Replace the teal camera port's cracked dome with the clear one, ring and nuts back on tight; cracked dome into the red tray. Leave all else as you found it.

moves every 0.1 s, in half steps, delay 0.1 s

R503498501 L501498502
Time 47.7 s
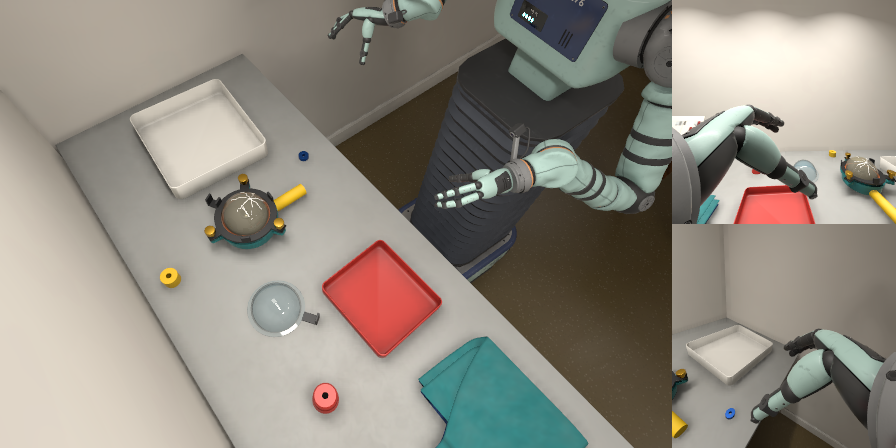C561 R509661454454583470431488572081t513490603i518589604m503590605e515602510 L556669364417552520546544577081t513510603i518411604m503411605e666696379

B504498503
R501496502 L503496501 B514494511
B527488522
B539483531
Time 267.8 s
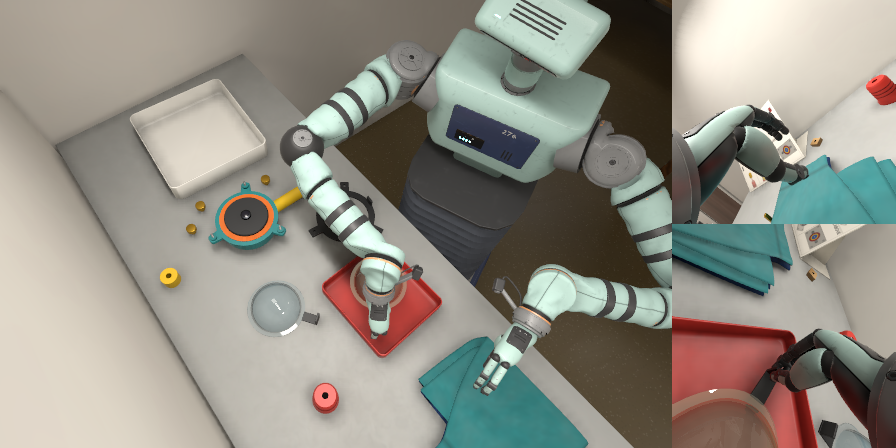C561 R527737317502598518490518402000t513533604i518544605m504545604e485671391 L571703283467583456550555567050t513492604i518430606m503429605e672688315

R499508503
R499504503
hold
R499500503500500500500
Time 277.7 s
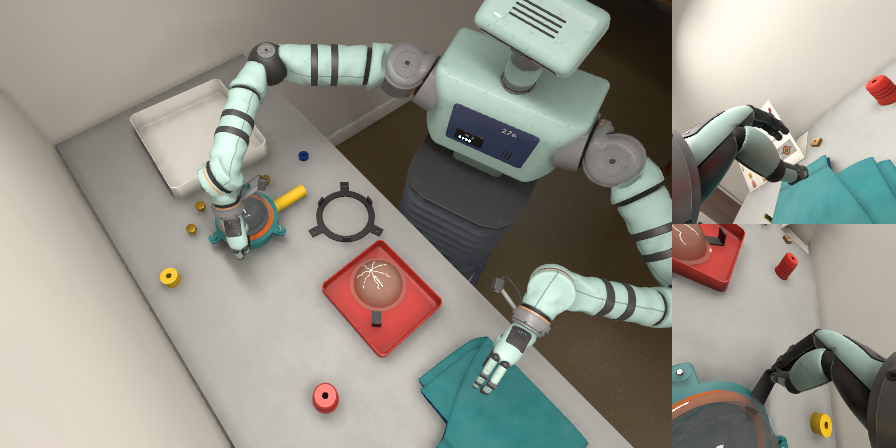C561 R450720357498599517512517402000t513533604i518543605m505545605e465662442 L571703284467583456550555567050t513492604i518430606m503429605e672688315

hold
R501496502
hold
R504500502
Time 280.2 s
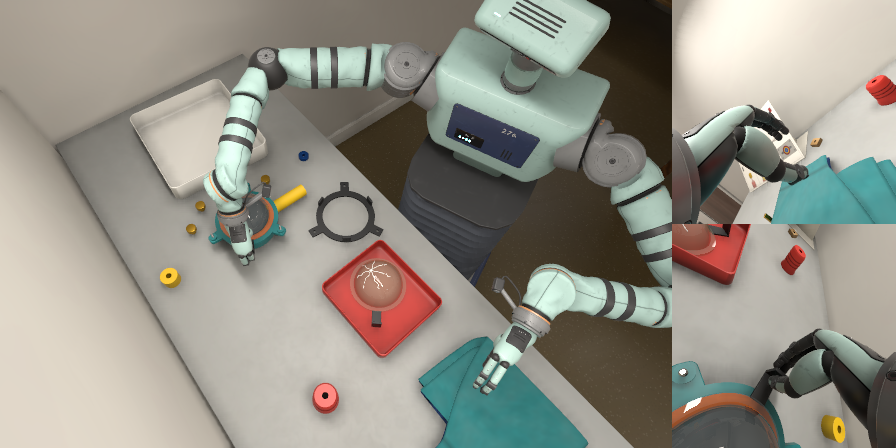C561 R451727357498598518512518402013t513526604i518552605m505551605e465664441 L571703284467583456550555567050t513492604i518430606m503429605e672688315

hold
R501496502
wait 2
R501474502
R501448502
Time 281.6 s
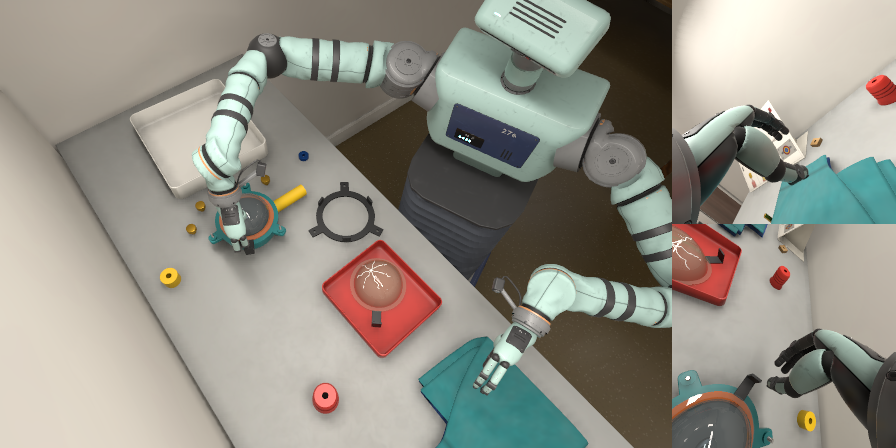C561 R451707357498598518512518402016t513525605i518554605m503553605e465657443 L571703284467583456550555567050t513492604i518430606m503429605e672688315

hold
B493498496
B480495490
B467493483
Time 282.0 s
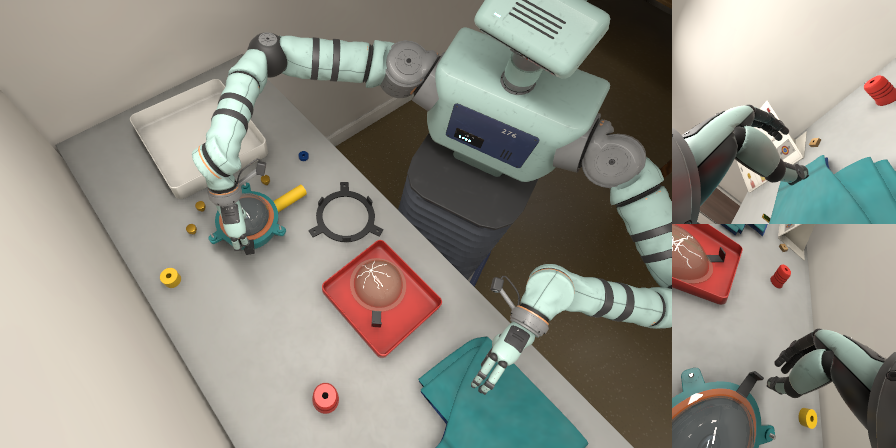C561 R451708360498598519511519403016t513525605i518554605m503553605e466657445 L570704285467584457550555567050t513492604i518430606m503429605e672688316

B456490477
B448488472
B443487470
B442487470
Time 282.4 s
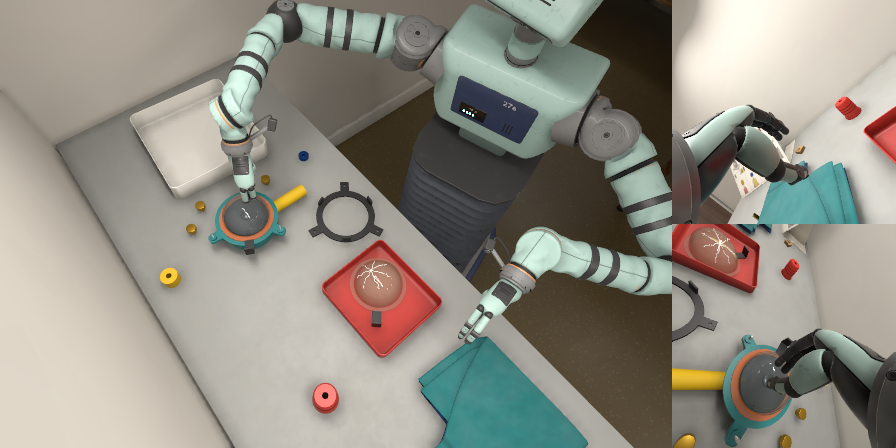C561 R454707393499598518504518402016t513525605i518554605m503553605e473656472 L567703309463583458555555563050t513492604i518430606m503429605e671688329

B445488471
B452490474
B462492480
R503498493500500500500 B474494487
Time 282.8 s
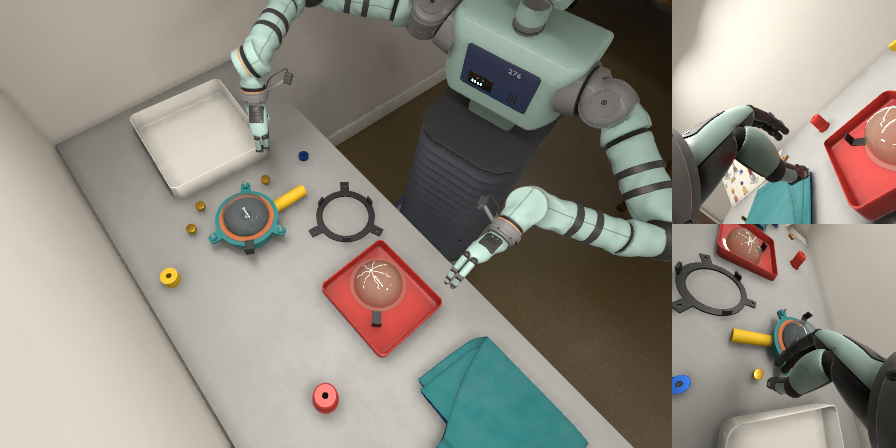C561 R458707424501598518497518402016t513525605i518554605m503553605e486657505 L565703332461583461560555558050t513492604i518430606m503429605e669688346

R500500493 B488497493
hold
hold
hold
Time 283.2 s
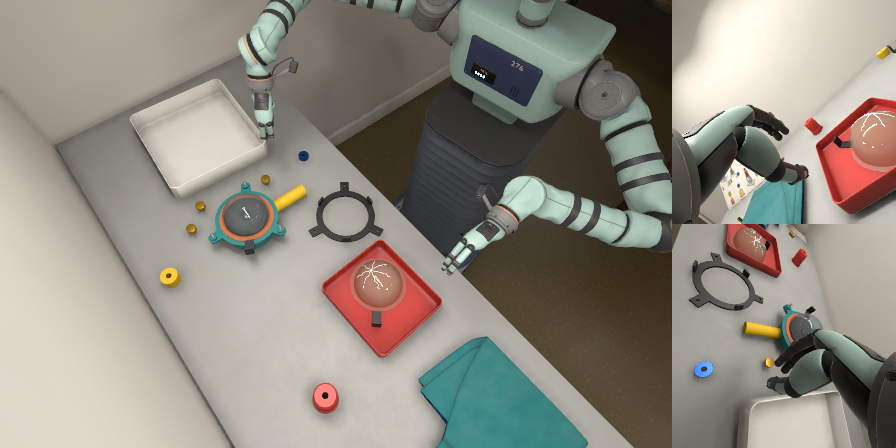C561 R460708433501598518494518402016t513525605i518554605m503553605e490657514 L564704339460584463561555557050t513492604i518430606m503429605e669688351

hold
hold
hold
hold
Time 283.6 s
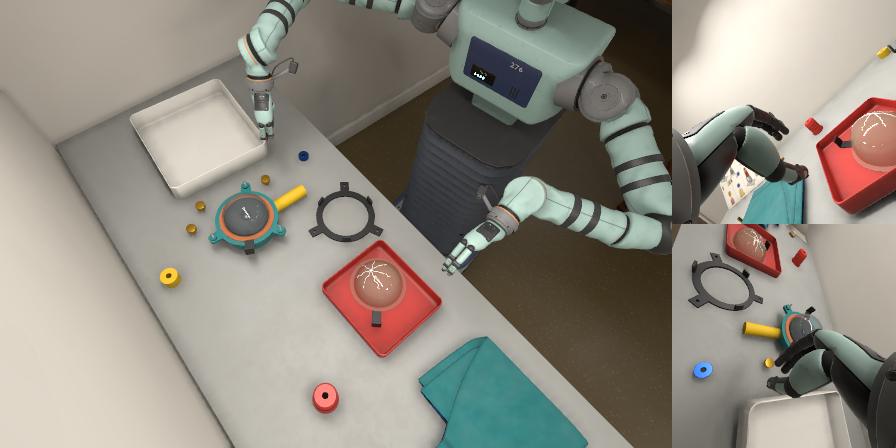C561 R460707434501598518494518402016t513525605i518554605m503553605e490657515 L565703339460583462561555557050t513492604i518430606m503429605e669688351

hold
hold
R507496500493514507500m500501500
R515498497482526517500
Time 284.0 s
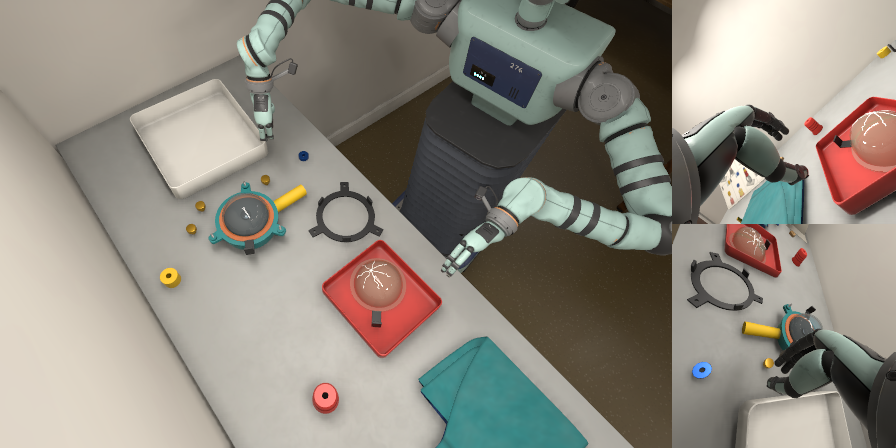C561 R460707433501598517492518402016t513525605i518554605m503553605e490657515 L564703339460583463561555557050t513492604i518430606m503429605e669688351

R531500486468530527500
R550504470453528534500
R568510461446520535500
R579512456444516528500e501556519 Le497502499
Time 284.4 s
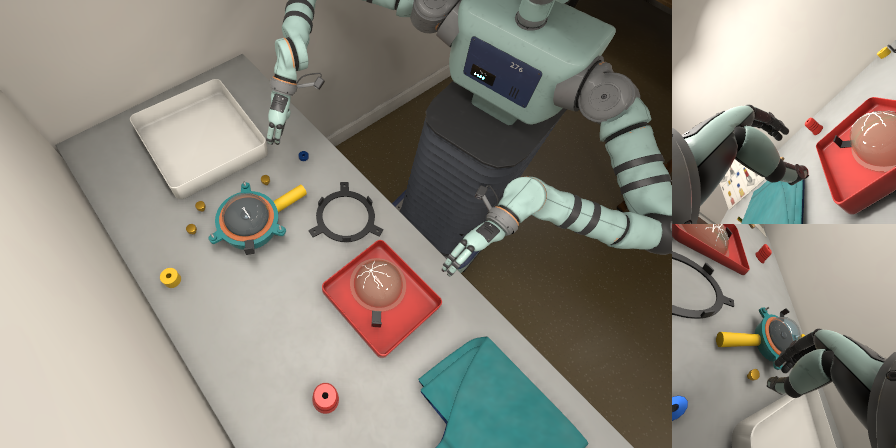C561 R467709428480598493470487405017t513525605i518554605m503554605e493655524 L565703339460583462561555557050t513492604i518430606m503429605e669688351

R590516451448518519500
R597522448452522508500
R601526450464524493500
R604528453476524483500
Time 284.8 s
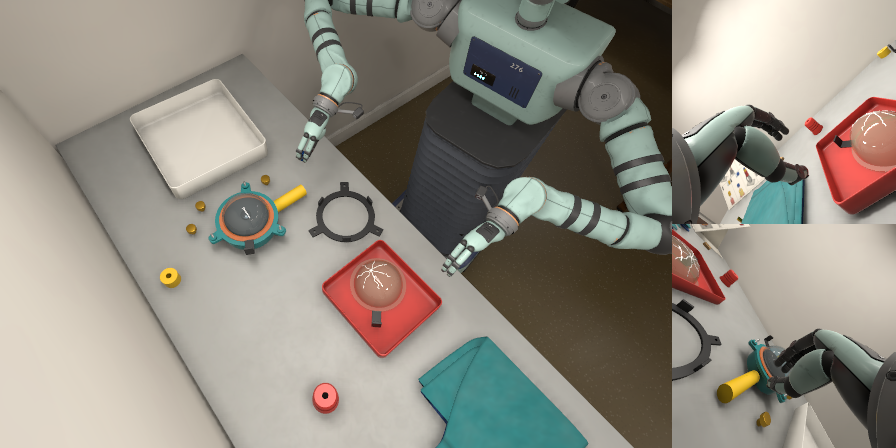C561 R484712417467588466463455419017t513525605i518554605m503554605e492672523 L565703339460583462561555557050t513492604i518430606m503429605e669688351

R605532455493526478500
R605536459507526475500e523602382
R604540465524528474500e541592365
R602542469536530475500e564590357
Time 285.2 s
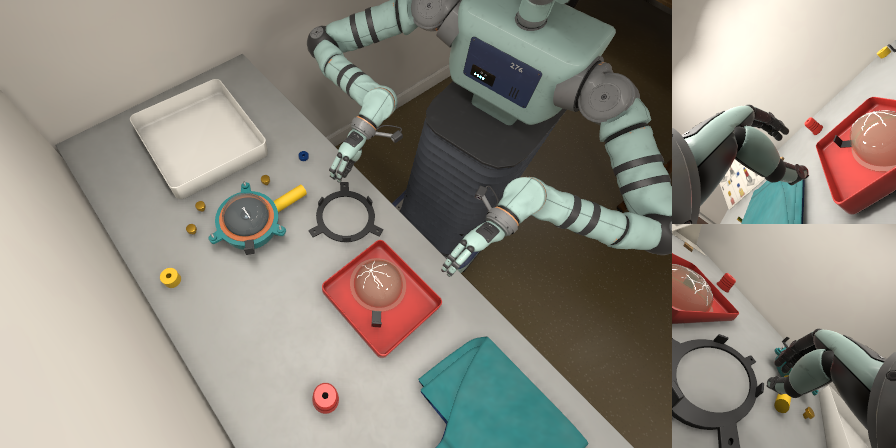C561 R509721406476591467438460433017t513525605i518554605m503554605e494696503 L565703339460583462561555557050t513492604i518430606m503429605e669688351

R588536476532530480500e577578379
R562530484521530488500
R534520493508524494500
R513512501500516500500
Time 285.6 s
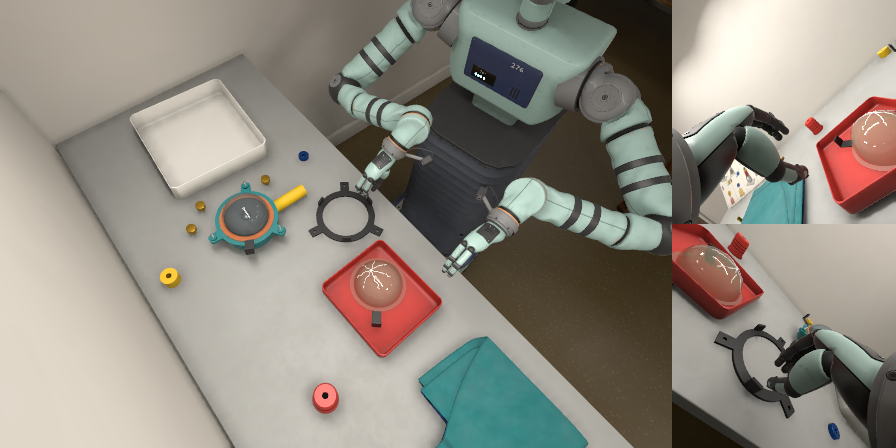C561 R526730402484598490420481443017t513525605i518554605m503554605e509714479 L565703339460583463561555557050t513492604i518430606m503429605e669688351

R501504504498510501500
R498502504498506501500
hold
hold
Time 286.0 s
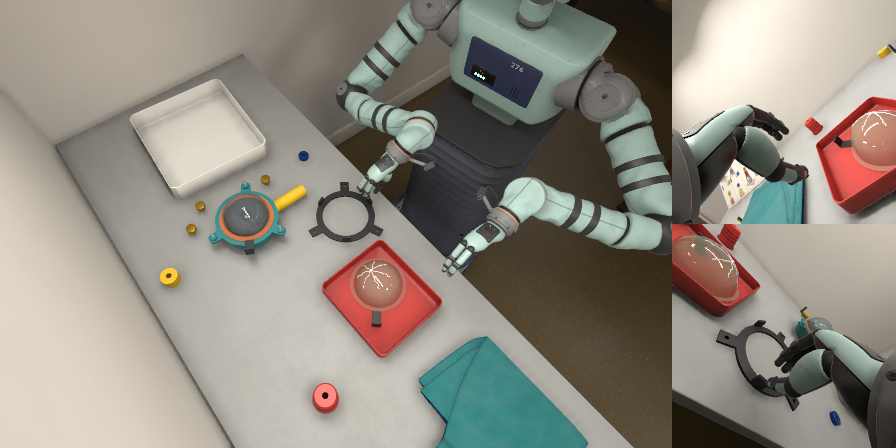C561 R526731402483598490416480449017t513525605i518554605m503554605e514719477 L565703339460583463561555557050t513492604i518430606m503429605e669688351

hold
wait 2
R499496506
hold
hold
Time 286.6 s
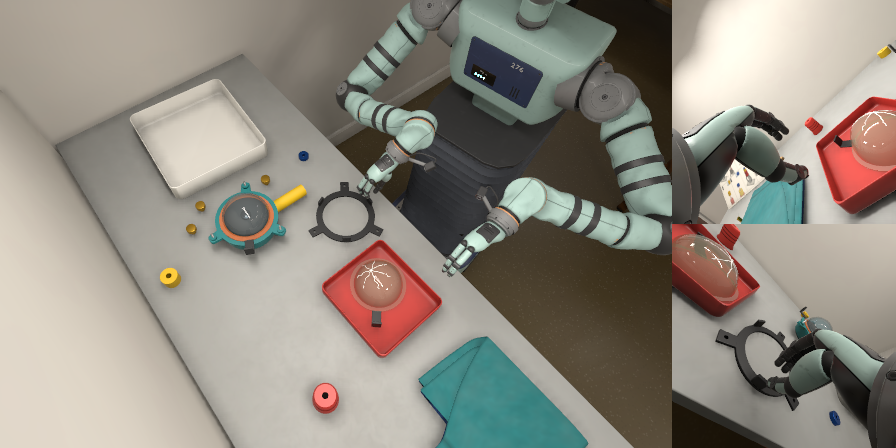C561 R526731402483598490416480449017t513525605i518554605m503554605e514719477 L565703339460583463561555557050t513492604i518430606m503429605e669688351

hold
R501520502499500498500
R503540501
R501534502e485490506
R501522502
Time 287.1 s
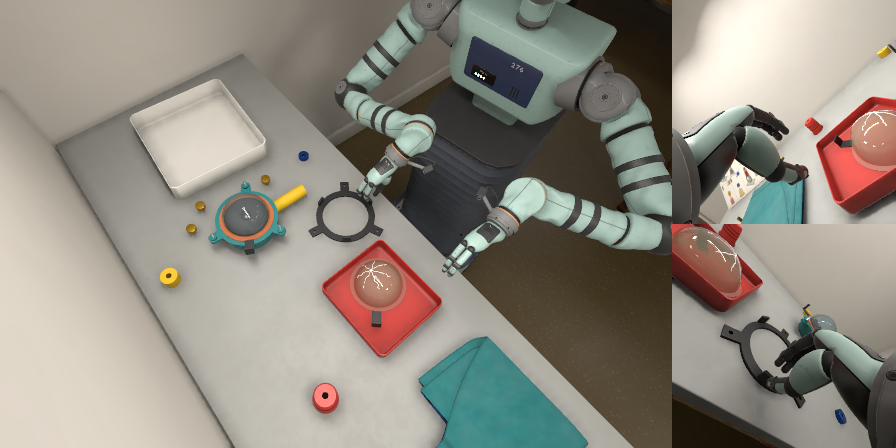C561 R526736402483598490416480449017t513525605i518554605m503554605e513718478 L565703339460583463561555557050t513492604i518430606m503429605e669688351

R499514503
R499506503
hold
R501498502
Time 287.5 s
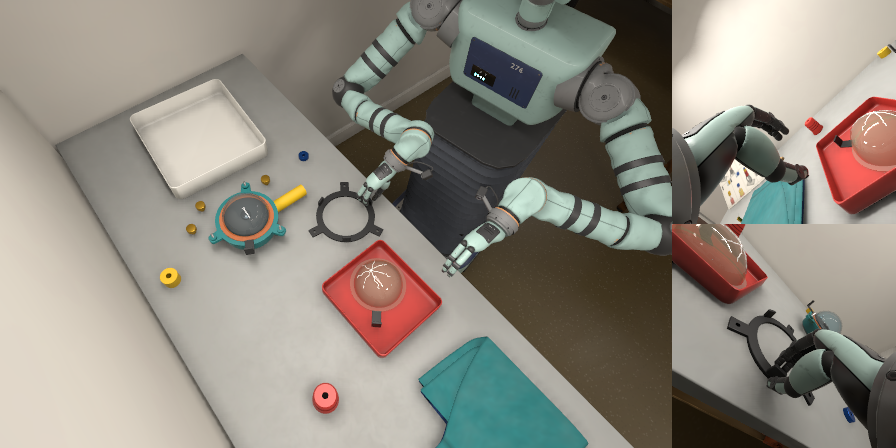C561 R526740402483598490416480449017t513525605i518554605m503554605e512717479 L565703339460583463561555557050t513492604i518430606m503429605e669688351

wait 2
Rt500503500i500498500m500497500
Rt500506500i500496500m500495500
Ri500496500m500495500
Rt500505500i500496500m500495500
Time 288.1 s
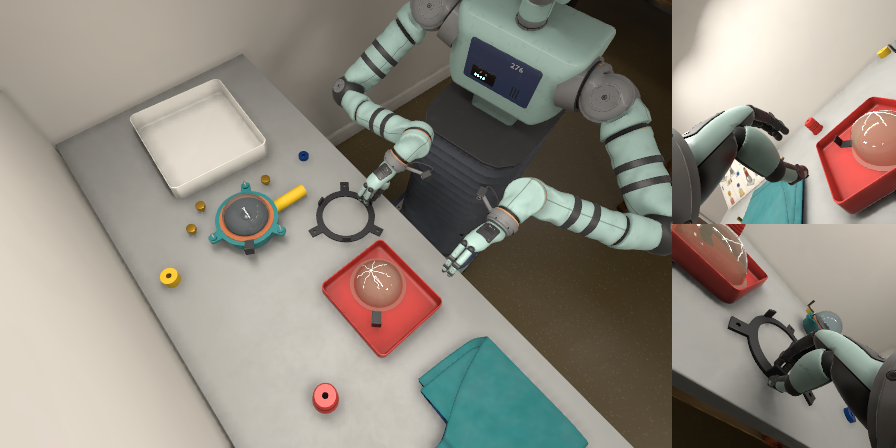C561 R526740402483598490416480449011t513528605i518551605m503551605e512717479 L565703339460583463561555557050t513492604i518430606m503429605e669688351

Rt500505500i500495500m500495500
Rt500505500m500495500
Rt500501500i500495500m500500499
Rt501510496i499494498m500496498
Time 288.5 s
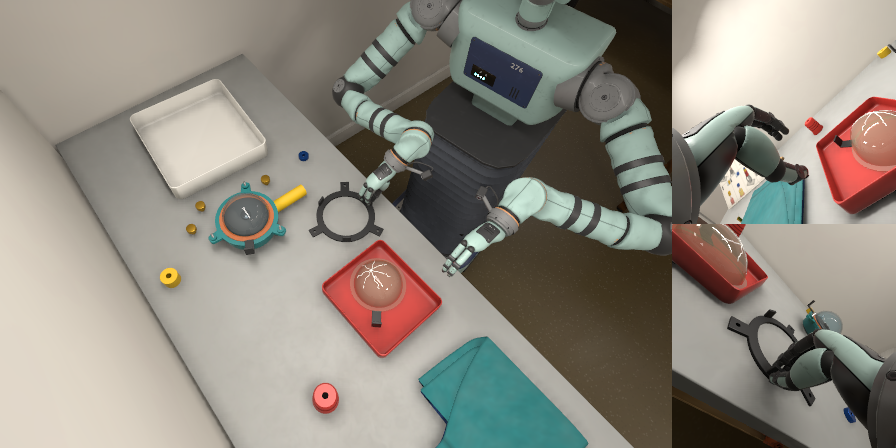C561 R526740402483598490416480449004t513532605i518548606m503547606e512717479 L565703339460583463561555557050t513492604i518430606m503429605e669688351

Rt503527486i498484492m501491495
Rt506540473i498475484m501485492
Rt507541470i499472482m501484491
Rt508539471i502472482
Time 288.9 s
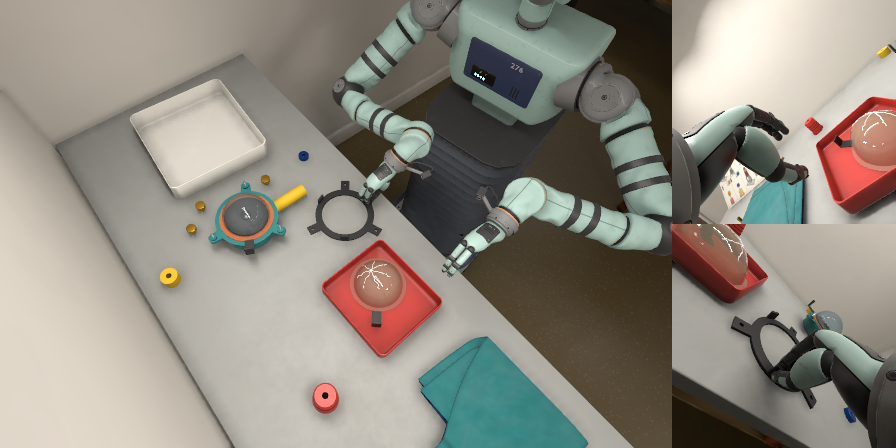C561 R526740402484598490416481449000t512534604i514547605m504547605e512717479 L565703339460583463561555557050t513492604i518430606m503429605e669688351

Rt507538472
hold
Rm501484491
hold
R502494503498500504500
R502486503496500508500
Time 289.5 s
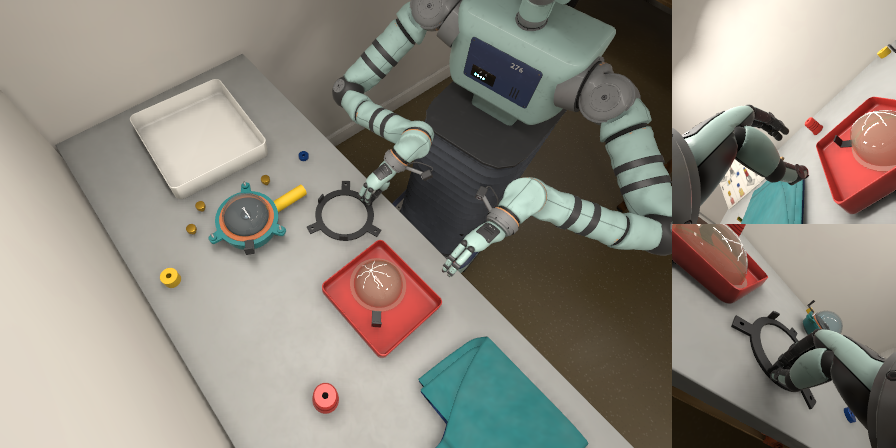C561 R526740402483598489416480449000t514535604i517547605m504547605e512717479 L565703339460583463561555557050t513492604i518430606m503429605e669688351

R502470503492500513500
R502456503490500514500
R502448503492500510500e506500491
R502446503t505537473i498471481m500483490e508500487
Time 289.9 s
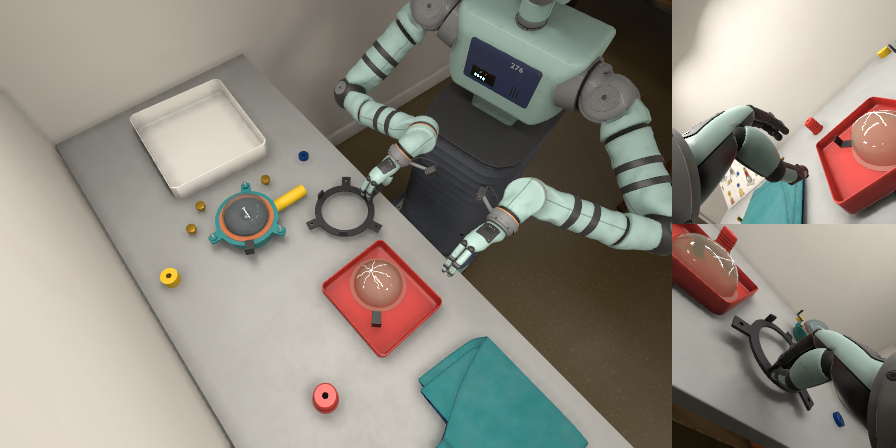C561 R526734402476596485418471450000t514536603i517547605m504547605e513718478 L565703339460583463561555557050t513492604i518430606m503429605e669688351

R499456503
R499472503
R501484502
R501490502
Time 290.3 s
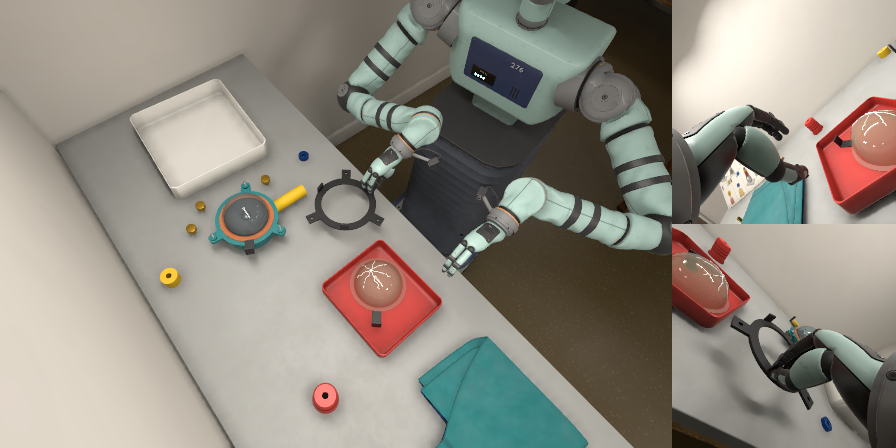C561 R526726402474595484419469451000t514536603i518547605m504547605e515719476 L565703339460583463561555557050t513492604i518430606m503429605e669688351

hold
hold
hold
R499466503499500503500
R497434502
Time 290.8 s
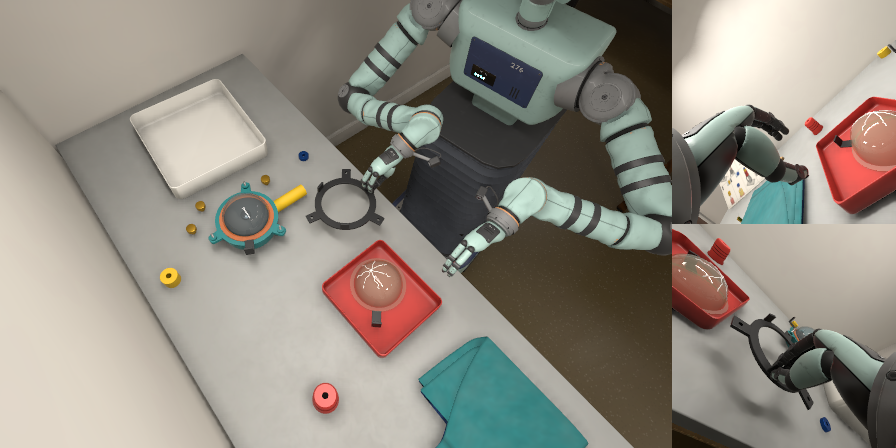C561 R526725402474595483419469451000t514536603i518547605m504547605e516720476 L565703339460583463561555557050t513492604i518430606m503429605e669688351

R480418499501496502500e537516470
R454414497501494502500e520500472
R419440495501494502500t504537474e453462503
R392470491501492502500e396426542
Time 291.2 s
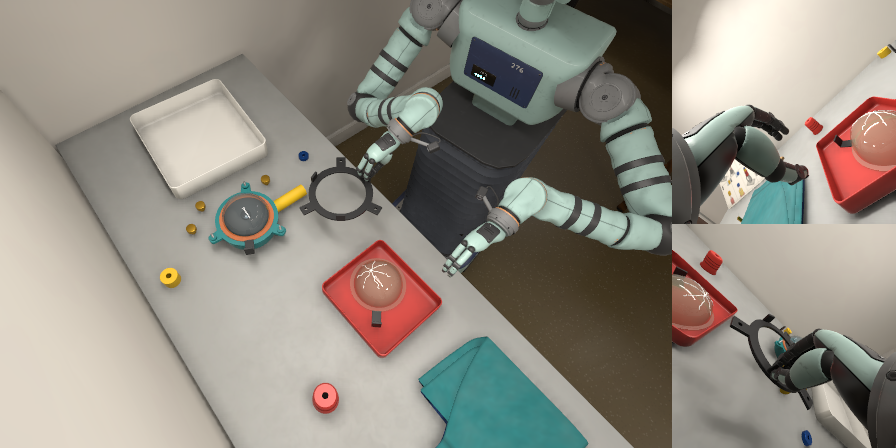C561 R521709401474595484420469448000t514536603i518547605m504547605e523723470 L565703339459583463561555557050t513492604i518430606m503429605e669688351

R381486492501492502500e389414564
R379492493498492501500
R381492492498492501500
R379494491499492503500
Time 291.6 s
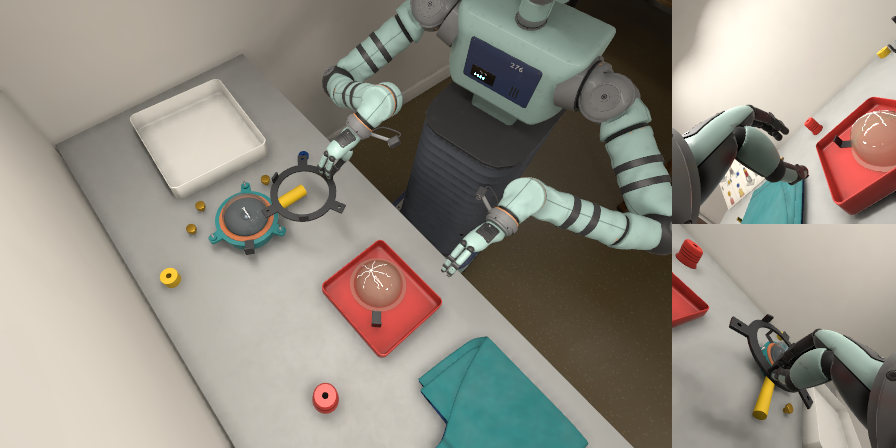C561 R499706399475595484423470444000t513536603i518547605m504547606e503707481 L564703339460583463561555557050t513492604i518430606m503429605e669688351

R379498491499492503500
R385508492499492503500
R406532494498494501500
R436556498498496501500
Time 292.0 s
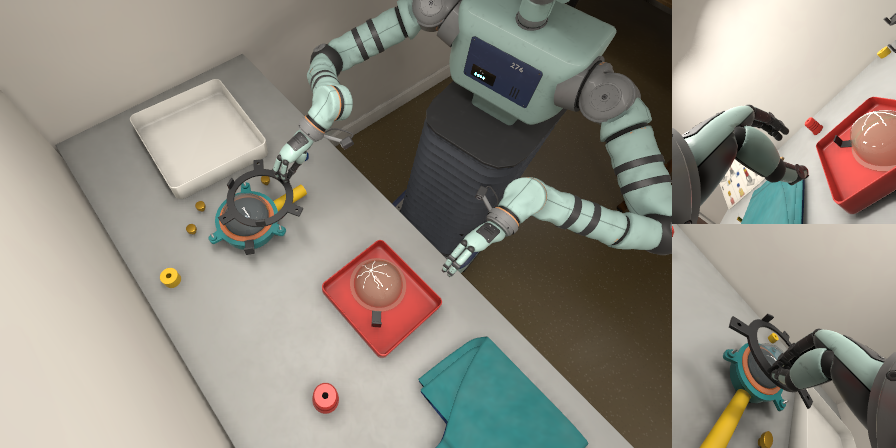C561 R470707396475595484427470438000t513536603i518547605m504547606e496698488 L565703339460583463561555557050t513492604i518430606m503429605e670688351

R468554500
R492540503
R502524503
R502514503t505536475m500482489
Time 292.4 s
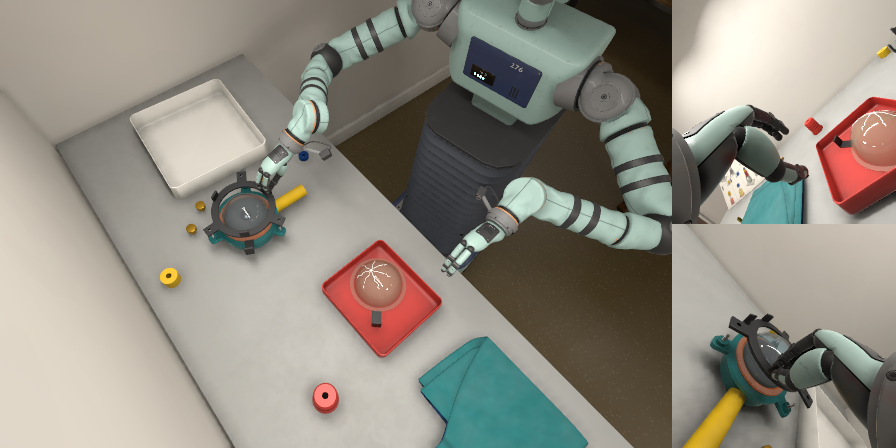C561 R461718396475595483428470437000t513536603i518547605m504547606e497700491 L565703339460583463561555557050t513492604i518430606m503429605e669688351

R501506502
R501502502
hold
hold
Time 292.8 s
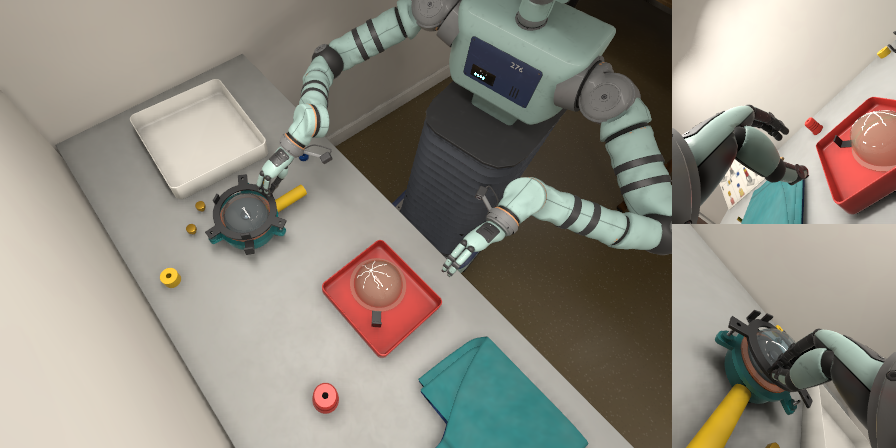C561 R462720396475595483428470437000t513536603i518547605m505547606e497701491 L565703339460583463561555557050t513492604i518430606m503429605e669688351

hold
R501498502498500501500
R503502501497502502500
R503502501497504502500
R503500501
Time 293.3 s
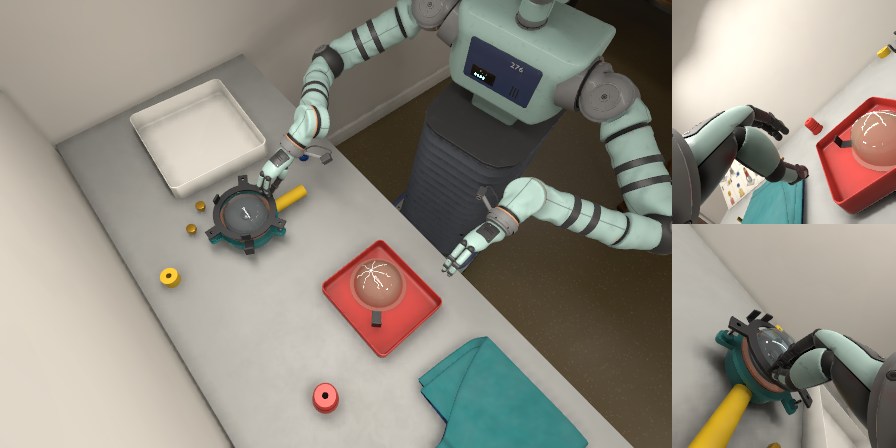C561 R462721396474595482428469438000t513536603i518547605m505547606e498702491 L565703339460583463561555557050t513492604i518430606m503429605e669688351

R501500502498502501500
R501498502
hold
hold
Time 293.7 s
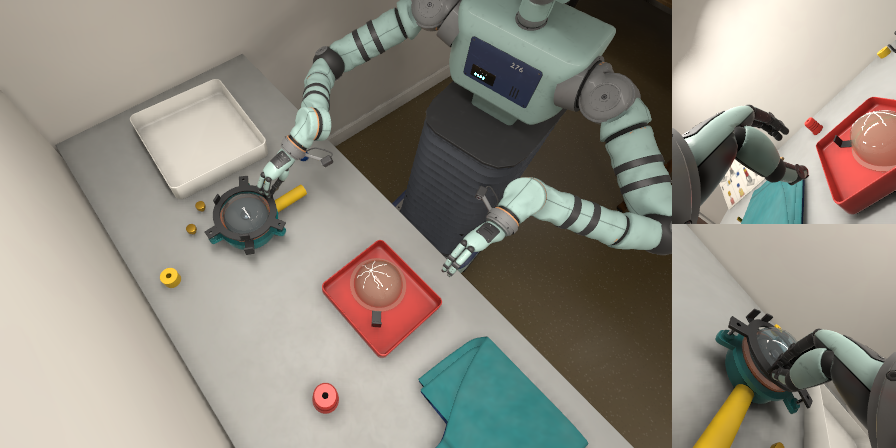C561 R462722396474595482427468439000t513536603i518547605m505547606e498703491 L565703339460583463561555557050t513492604i518430606m503429605e669688351

R501502502499502503500
R501508502t504536476i497471481m500481488
R503508501
R503504501
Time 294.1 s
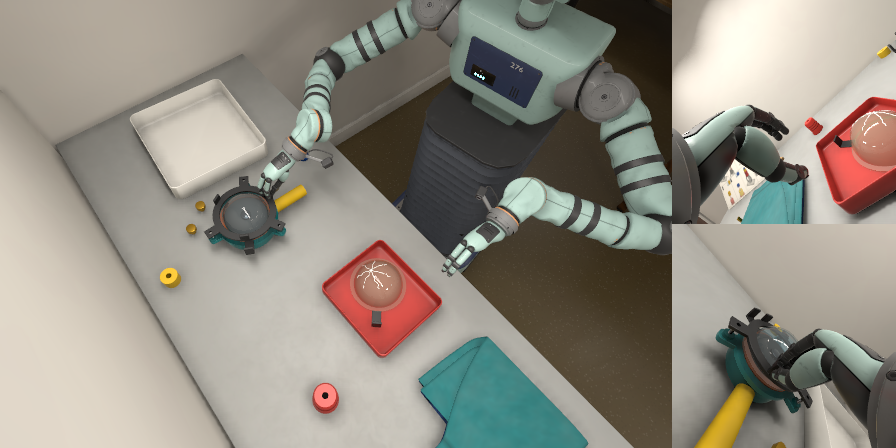C561 R461723395472594482427467440000t513536603i518547605m504547606e499704491 L565703339460583463561555557050t513492604i518430606m503429605e669688351

R501500502
R501498502
hold
hold
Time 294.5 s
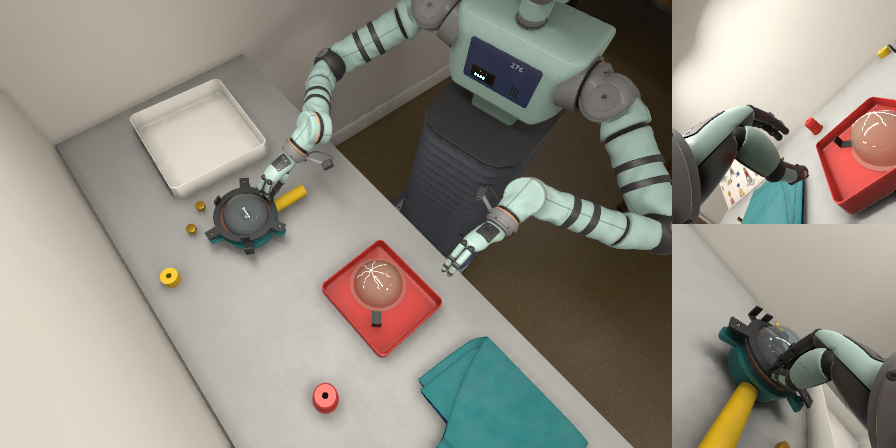C561 R462724395472594482427467440000t513535604i518547605m503547606e499704491 L565703339460583463561555557050t513492604i518430606m503429605e669688351

R502504503
R501508504499500498500
R501506504
R501504502
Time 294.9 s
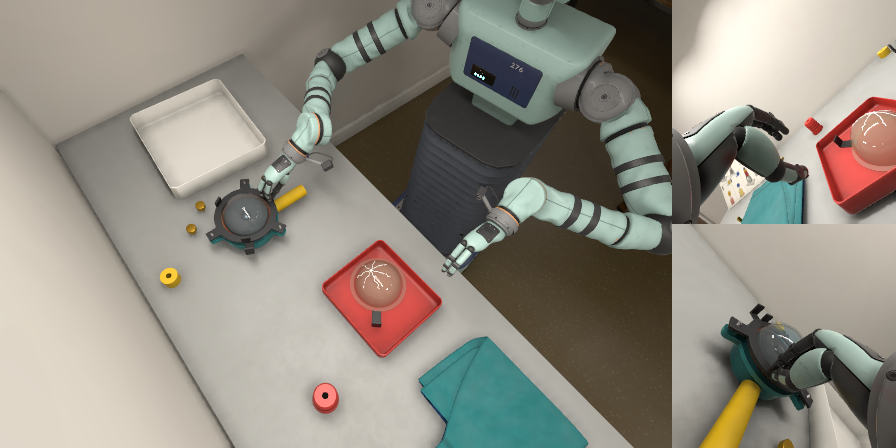C561 R461726396473595482427468440000t513535604i518547605m503547606e499705491 L565703339460583463561555557050t513492604i518430606m503429605e669688351

hold
hold
Rt503529484i498477487m501486492
Rt501511496i499492497m500495498
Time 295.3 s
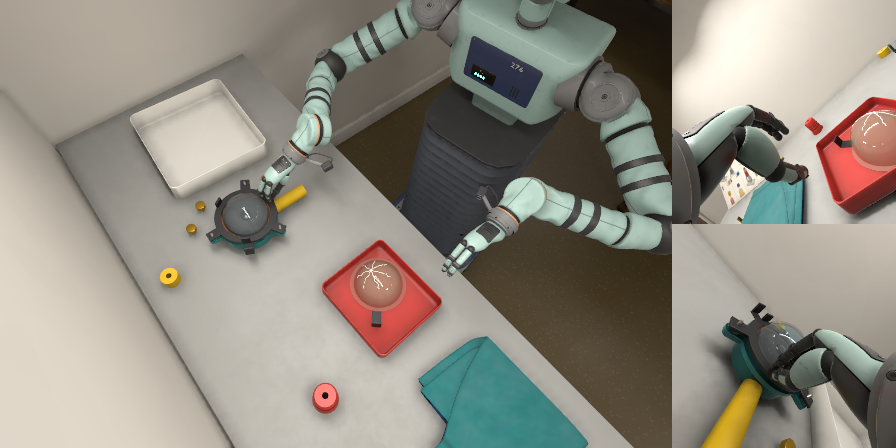C561 R462726396473595482427468440000t513535604i518547605m503547606e499705491 L565703339460583463561555557050t513492604i518430606m503429605e669688351

Rt500499500i500501500m501500500
Rm502501500
Rt500499500i500502500m501502500
Rt500498499m500502499
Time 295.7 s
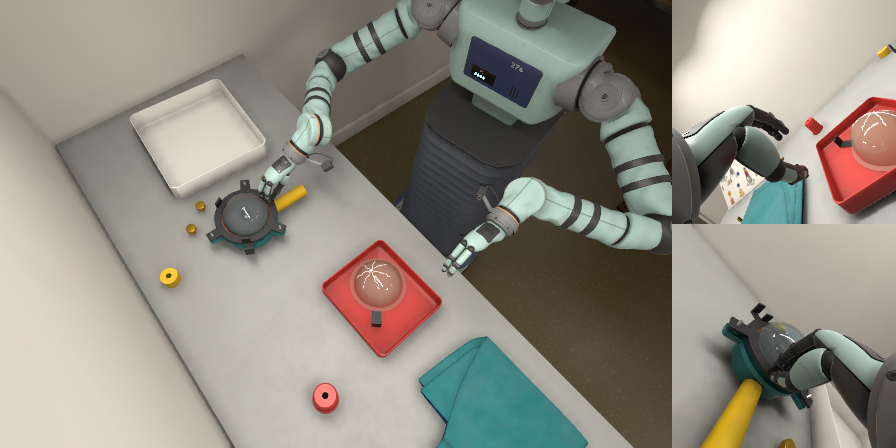C561 R462726396473595482427468440004t513533604i518550606m503549606e499705491 L565703339460583463561555557050t513492604i518430606m503429605e669688351

Rt500495499i500504499m500504499
Rt500494500
Ri500503500
Ri500500501
Rt500499501
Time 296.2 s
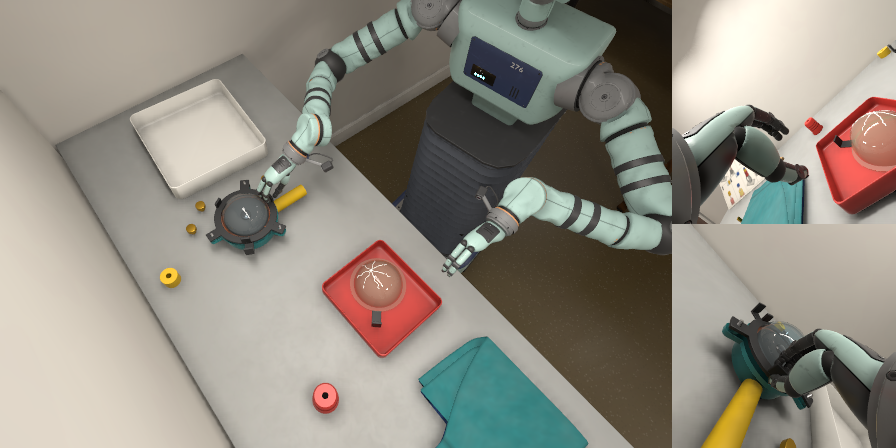C561 R462726395473595481427467440011t513528603i518553605m503552605e499705491 L565703339460583463561555557050t513492604i518430606m503429605e669688351

hold
hold
hold
hold
R502476503
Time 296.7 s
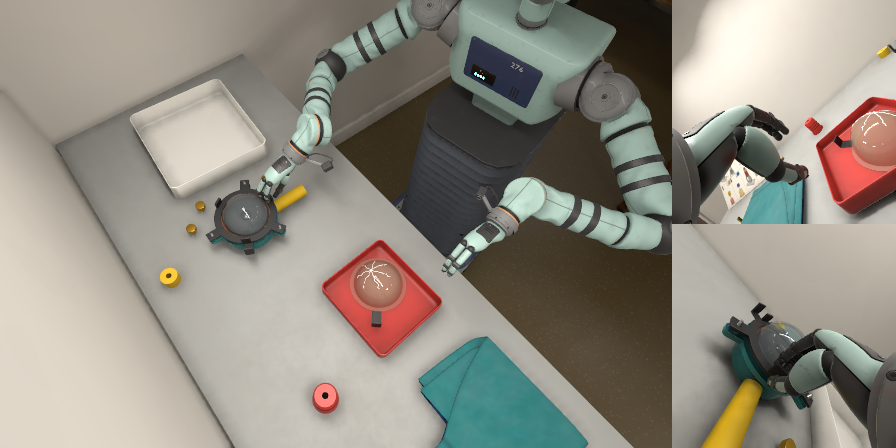C561 R462726396473595481427467440013t513527605i518552606m503552605e499705491 L565703339460583463561555557050t513492604i518430606m503429605e669688351

R506454505e487480499
R517442515m500500501
R529438524m500499500
R527450522
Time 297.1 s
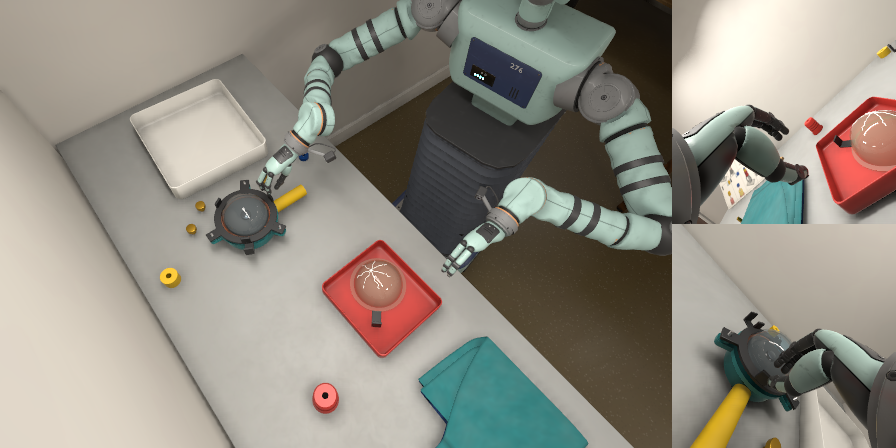C561 R463719397473594481427467440014t513527605i518552606m503553605e497702492 L565703339460583463561555557050t513492604i518430606m503429605e669688351

R520468515
R510484508
R505494504
hold
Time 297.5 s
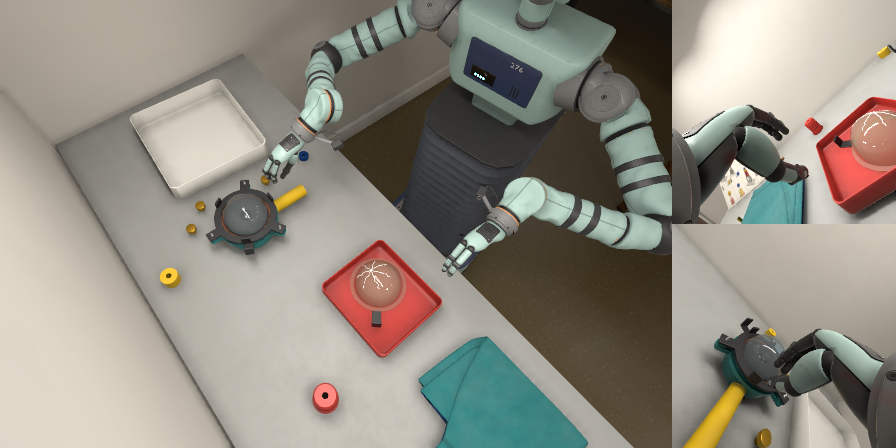C561 R468711400473594481427467440013t513527605i518552606m503552605e496701494 L565703339460583463561555557050t513492604i518430606m503429605e669688351

R501496502
hold
B507499500
B519496501
B532493501
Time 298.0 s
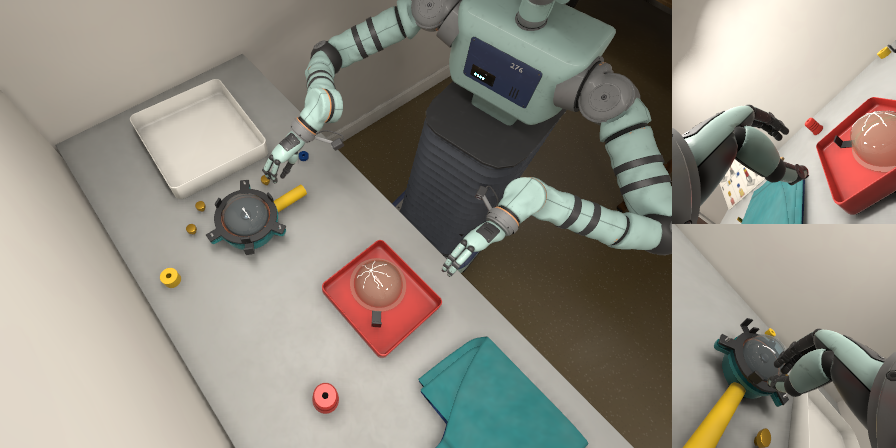C561 R467711400473594481427467440013t513527605i518552606m503552605e496701493 L564703339459583462561556557050t513492604i518430606m503429605e668688351

B543492501
B551491501
B554490502
B554489502
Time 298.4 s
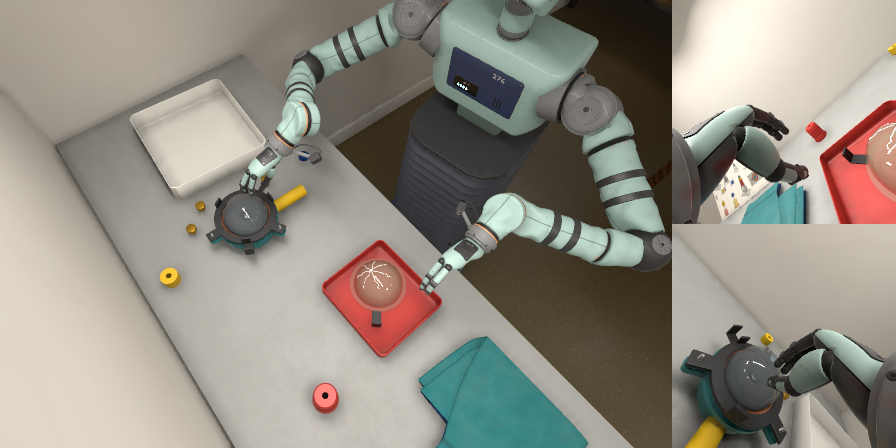C561 R452712388473595481427468440013t513527605i518552606m503552605e481701481 L550704327460583462561555557050t513492604i518430606m503429605e654689340

B550490501
B542492501
B531494501
B519497501
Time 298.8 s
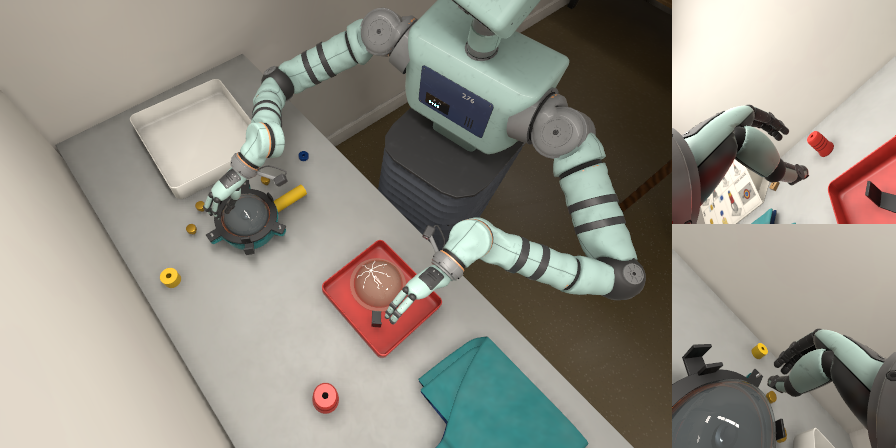C561 R435712374474595481427468440013t513527605i518552606m503552605e464701468 L532704313460584462561555557050t513492604i518430606m503429605e638688327

hold
hold
hold
hold
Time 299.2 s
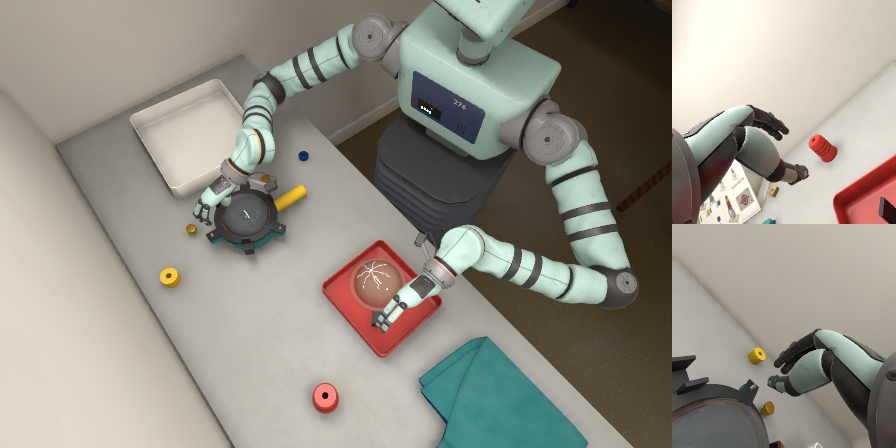C561 R432711371473594481427467440013t513527605i518552606m503552605e460701465 L530703310460583462560555557050t513492604i518430606m503429605e635688324

hold
hold
hold
hold
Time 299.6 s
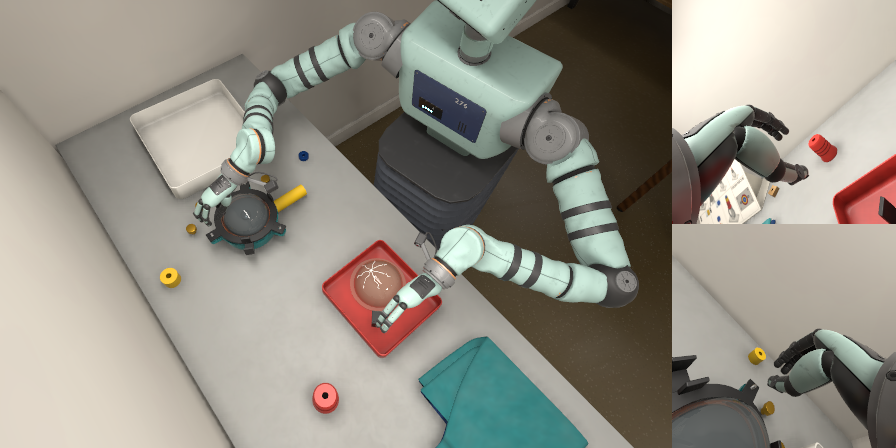C561 R432712370473595481427468439013t513527605i518552606m503552605e460701464 L529704310460584462561555557050t513492604i518430606m503429605e634688324

hold
hold
R477498509508498490500t500496500i500504500m500504500 L500498500498510497500t500502500i500497500m500498500
R450498515515494483500t500490500i500509500m500509500 L499498506495524493500
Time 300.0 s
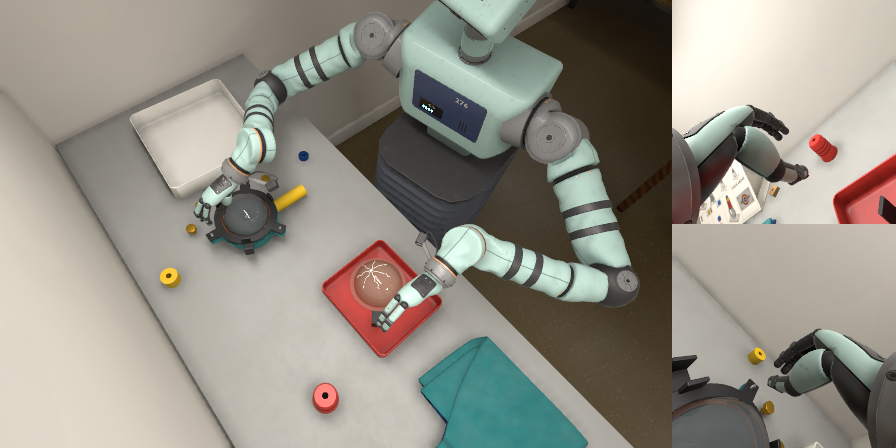C561 R432711371473595481427467440013t513527605i518552606m503552605e460701464 L530703310460583462560555557050t513492604i518430606m503429605e634688324

R423500526519492478500t500489500i500511500m500511500 L490498528493536490500
R406508533519492475500 L480502552492542488500
R418538529516494477500 L468506578492540488500
R443568520510496483500 L457510597492536491500
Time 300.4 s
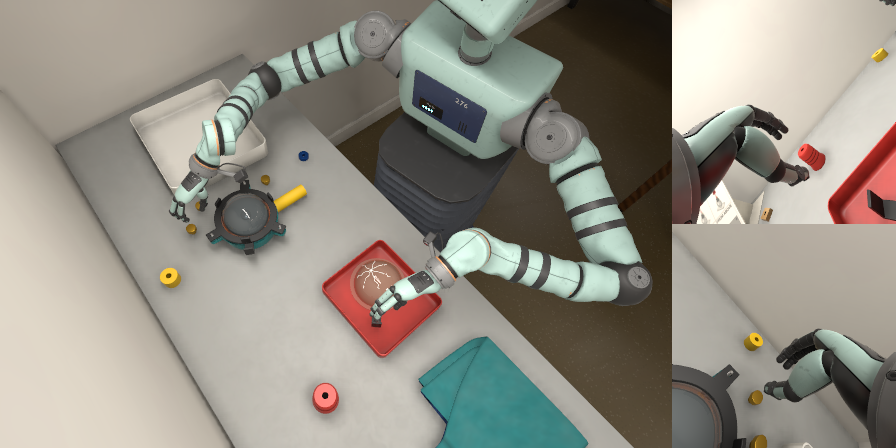C561 R417713376490599493427488433033t513517605i518562606m503562605e457693464 L527704316457585468576553538054t513494604i518427606m503428605e637683323

R471574510508498490500 L455510604493534493500e443516491
R492562506505498497500 L455508604493534493500
R502542503 L458508604493532493500
R504522502500500500500 L459510606494532495500
